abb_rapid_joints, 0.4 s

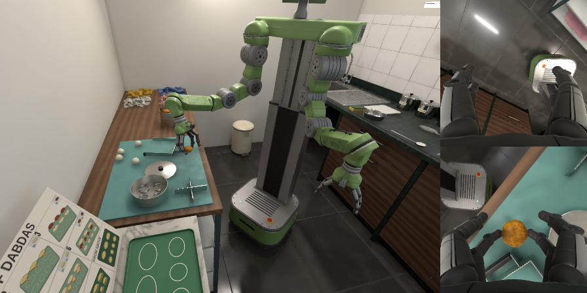R joints 17 0 60 42 147 141 107, 520 -243 83, -4 37 -93, 99 12 0, 86, tips 18 -51 147, 18 50 147, -18 32 147, -18 -29 147. L joints 44 -23 63 72 60 -148 106, 343 453 83, 0 0 -100, 0 -100 0, 126, tips 18 74 147, 18 -74 147, -18 -74 147, -18 74 147. Torso joints 705. Base. Camera 1124 503 708, -63 -56 -54, -68 74 3
T_ROB_R: MoveAbsJ [17.3,0.0,59.9,41.8,146.6,141.2,106.8], vmax, fine, tool0;
T_ROB_R: g_MoveTo 85.8;
T_ROB_R: Set_thumb [18.5,-51.4,146.7];
T_ROB_R: Set_index [18.4,50.4,146.6];
T_ROB_R: Set_middle [-18.4,31.9,147.0];
T_ROB_R: Set_ring [-18.4,-29.5,146.9];
T_ROB_L: MoveAbsJ [44.4,-22.8,63.0,72.5,60.3,-148.1,105.8], vmax, fine, tool0;
T_ROB_L: g_MoveTo 126.1;
T_ROB_L: Set_thumb [18.4,74.0,146.6];
T_ROB_L: Set_index [18.4,-74.1,146.5];
T_ROB_L: Set_middle [-18.4,-74.1,146.5];
T_ROB_L: Set_ring [-18.4,74.1,146.5];
Set_torso [704.7];
Set_base [0.0,0.0,0.0];

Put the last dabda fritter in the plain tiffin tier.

T_ROB_R: MoveAbsJ [32.7,-5.4,64.0,48.3,143.9,145.9,112.6], vmax, fine, tool0;
T_ROB_R: g_MoveTo 85.5;
T_ROB_R: Set_thumb [18.5,-50.5,147.1];
T_ROB_R: Set_index [18.4,50.9,146.6];
T_ROB_R: Set_middle [-18.4,27.9,146.3];
T_ROB_R: Set_ring [-18.4,-25.5,146.1];
T_ROB_L: MoveAbsJ [44.3,-22.8,63.0,72.5,60.2,-148.0,105.9], vmax, fine, tool0;
Set_base [0.0,0.1,0.0];
